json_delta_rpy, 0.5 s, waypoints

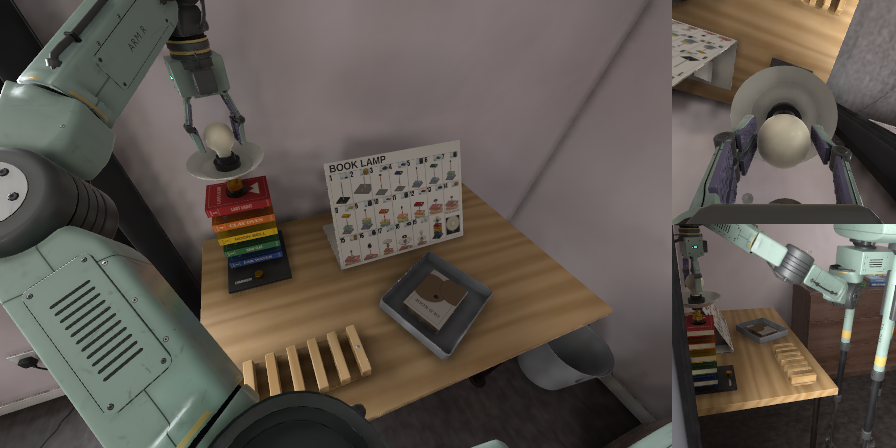R 789 28 375, 0 0 -100, -27 96 0, 68. Base. Head -20 44. Camera 233 -27 623, 68 -24 -70, -33 -94 0

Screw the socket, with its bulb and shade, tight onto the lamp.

{"arm": {"position": {"x": -13.6, "y": -0.1, "z": 44.4}, "rotation": {"roll": 0.0, "pitch": 0.0, "yaw": -0.1}, "grip": 0.79}, "base": {"forward": 0.1, "left": 0.0, "turn_left": 0.0}, "head": {"pan": 0.0, "tilt": -0.1}}
